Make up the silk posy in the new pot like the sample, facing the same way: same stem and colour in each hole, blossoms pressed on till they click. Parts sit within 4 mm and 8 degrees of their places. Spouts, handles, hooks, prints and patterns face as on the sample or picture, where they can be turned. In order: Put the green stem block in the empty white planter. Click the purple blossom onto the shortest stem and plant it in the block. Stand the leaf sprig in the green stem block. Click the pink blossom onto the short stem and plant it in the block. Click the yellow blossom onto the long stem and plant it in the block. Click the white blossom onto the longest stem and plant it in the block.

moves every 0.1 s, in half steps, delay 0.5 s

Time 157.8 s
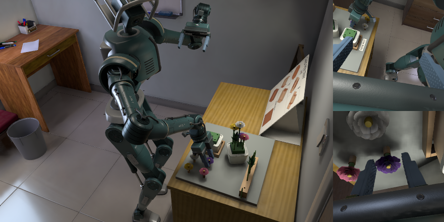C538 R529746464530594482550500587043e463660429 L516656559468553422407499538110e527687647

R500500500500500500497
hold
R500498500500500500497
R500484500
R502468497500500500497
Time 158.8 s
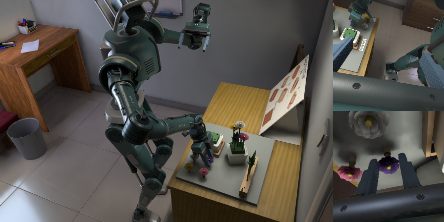C538 R529745464530594482550500587033e462660429 L516656559468553422407499538110e527687647

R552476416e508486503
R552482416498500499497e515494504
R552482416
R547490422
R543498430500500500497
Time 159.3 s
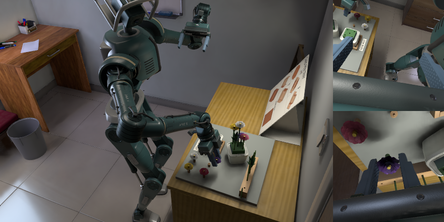C538 R536734452530594483550500587033e458656428 L516656559468553422407499538110e527687647

R533508447
R520514467
R507512485
hold
hold
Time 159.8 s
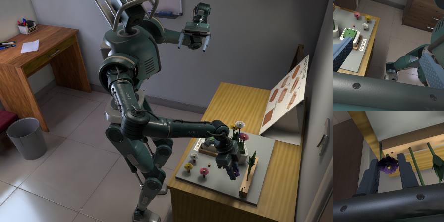C538 R550729429531594483550499587030e463654429 L516656559468553422407499538110e527687647

hold
R500500500500500500497
hold
hold
R500500500500500500507
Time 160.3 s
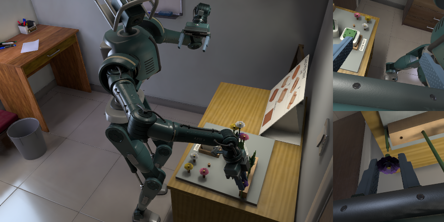C538 R555731421531594483550499587033e467656430 L516656559468553422407499538110e527687647

hold
R500500500500500500507
hold
hold
R500506503500500500490
R500512503498500499500
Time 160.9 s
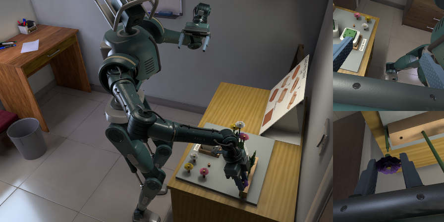C538 R555731421531594483550499587038e467656430 L516656559468553422407499538110e527687647

R500514503
R500516500
R498518499
R498520499500500503500
R496522499
R491530498501500506500
R490540497
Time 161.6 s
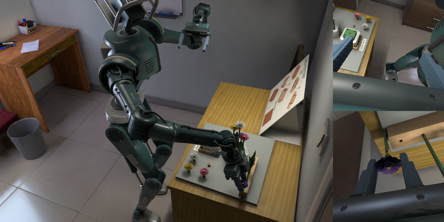C538 R555733422531593483550499587037e467656430 L516656559468553422407499538110e527687647

R490548497501500508500
R487550497
R487548497
R490536497502500507500
R492522497504500505500e504498501
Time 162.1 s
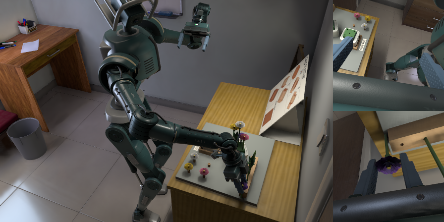C538 R555735422531593482550500587037e468658431 L516656560468553422407499538110e527687647

R497508498503500502500
R500492500500500500500
R502476501
R503458500
R500454500
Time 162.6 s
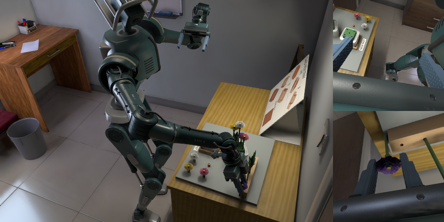C538 R555735422531593482550500587037e468658431 L516656560468553422407499538110e527687647

R500460500
R500470500
R500480500
hold
hold
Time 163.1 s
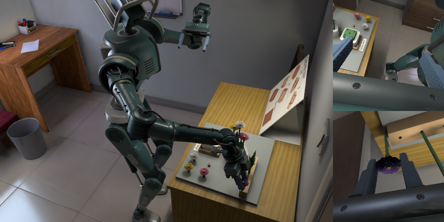C538 R555731422531593483550499587037e467656430 L516656559468553422407499538110e527687647

hold
hold
R497486510500498500500
R492472524500494500500
R482464549500486500500
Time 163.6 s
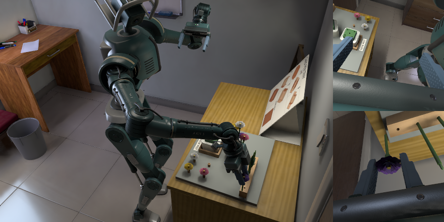C538 R555723422531593483550499587037e465653430 L516656559468553422407499538110e527687647

R474466573500480500500
R467472586502478501500e472484494
R464476593502478501500
R463480598502478501500
R463484598502476501500
R463488598502476501500
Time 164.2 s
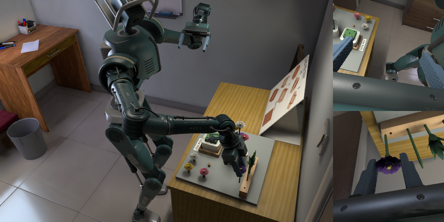C538 R552717430533593485543500590037e462652429 L516656559468553422407499538110e527687647

R463492598500478500500
R465494599500476500500
R464496596502476501500e519490505
R464502593502478501500e525488507
R468508589502480501500e533490510
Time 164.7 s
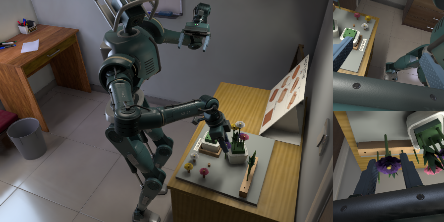C538 R543711456535593493522499597037e457650428 L516656559468553422407499538110e527687647

R476514565502484501500
R484516541500490500500
R491512518
hold
hold
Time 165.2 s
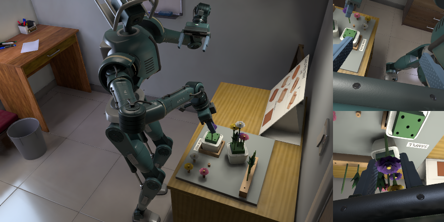C538 R532711482535594500501500600037e461648429 L516656559468553422407499538110e527687647

hold
hold
hold
hold
R502508501500498500509
R502514501
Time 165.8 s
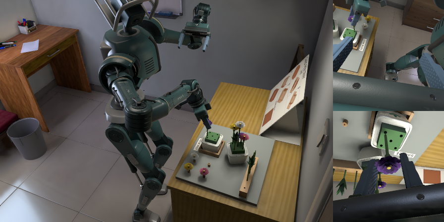C538 R530713490535594502495500600037e465648430 L516656559468553422407499538110e527687647

R502514501
R502514501500500500509
R500520500
R498526499
R500528500
R500526500
R500520500
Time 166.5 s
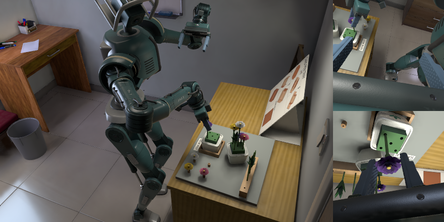C538 R530716490535594503494500600038e466649430 L516656559468553422407499538110e527687647

R500512500
R500506500
R500504500
hold
hold
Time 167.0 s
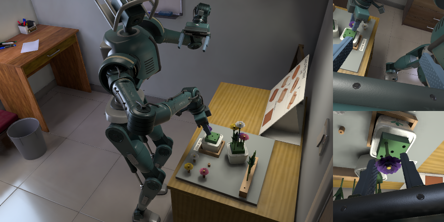C538 R530723490535594502494500600038e467652430 L516656559468553422407499538110e527687647

hold
R500500500499500502512
hold
R500500500500500500500
hold
hold
